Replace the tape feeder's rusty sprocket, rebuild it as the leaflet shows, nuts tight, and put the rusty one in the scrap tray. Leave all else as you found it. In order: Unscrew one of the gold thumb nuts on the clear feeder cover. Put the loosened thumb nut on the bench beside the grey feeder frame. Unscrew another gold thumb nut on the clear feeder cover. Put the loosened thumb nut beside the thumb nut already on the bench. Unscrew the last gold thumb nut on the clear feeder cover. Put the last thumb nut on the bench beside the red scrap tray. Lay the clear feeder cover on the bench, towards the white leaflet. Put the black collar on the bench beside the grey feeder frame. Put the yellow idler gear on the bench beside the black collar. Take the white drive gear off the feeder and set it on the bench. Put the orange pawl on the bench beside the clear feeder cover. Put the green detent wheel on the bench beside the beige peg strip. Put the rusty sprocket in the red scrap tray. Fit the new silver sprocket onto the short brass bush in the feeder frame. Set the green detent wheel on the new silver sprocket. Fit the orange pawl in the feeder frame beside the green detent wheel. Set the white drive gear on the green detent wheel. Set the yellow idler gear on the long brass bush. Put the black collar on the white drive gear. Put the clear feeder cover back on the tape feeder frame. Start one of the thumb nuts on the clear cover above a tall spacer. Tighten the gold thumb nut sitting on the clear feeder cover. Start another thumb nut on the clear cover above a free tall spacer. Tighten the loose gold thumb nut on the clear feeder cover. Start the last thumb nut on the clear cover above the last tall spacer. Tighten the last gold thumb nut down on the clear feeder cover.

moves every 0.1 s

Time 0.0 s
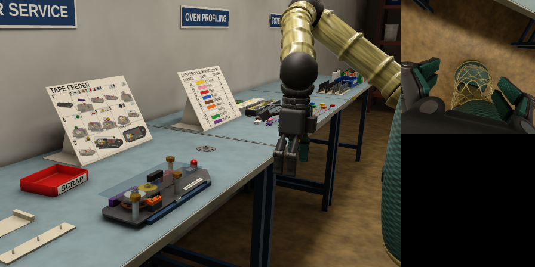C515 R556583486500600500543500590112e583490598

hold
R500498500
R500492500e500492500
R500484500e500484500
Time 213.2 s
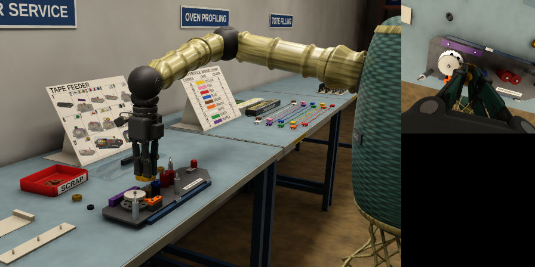C515 R465595511499600500548500588013e521517616

R502507500
hold
hold
R501500500
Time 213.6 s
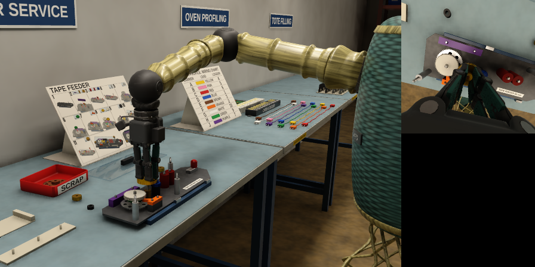C515 R465597511500600500548500588013e521518616

hold
hold
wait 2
R500501499
R500503499
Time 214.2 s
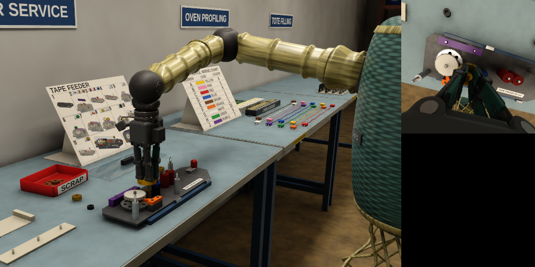C515 R465597511500600500548500588013e521518616

R501504499
R501505499
R500505500
R500505500
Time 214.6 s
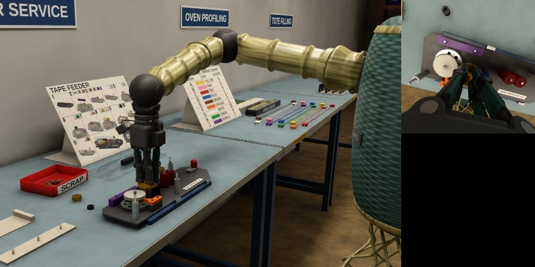C515 R465600511500600500548500588013e521519616

R500505500
R500506499
R500506499
R501505500
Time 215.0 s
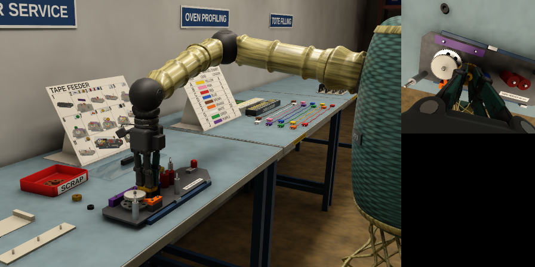C515 R465602511500600500548500588013e520520616

R501505500
R500505500
R500504500
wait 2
R500500500
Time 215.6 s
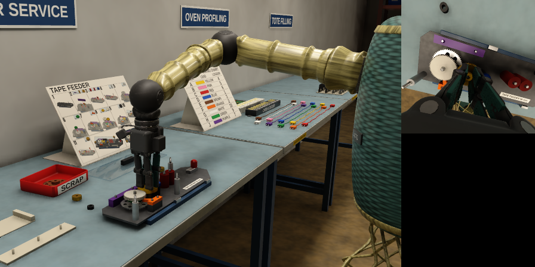C515 R465603511500600500548500588013e520521616

hold
hold
hold
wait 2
R500500499500500500517
